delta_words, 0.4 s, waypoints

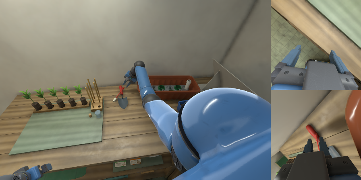R -78 628 738, -48 87 13, 81 49 -33, 24. L -447 644 122, -26 90 33, 78 0 62, 94. Base. Camera 708, 0 68 73, 100 0 0

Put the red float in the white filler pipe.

R left 16 down 29 away 5 cw 1 L right 0 B500500500
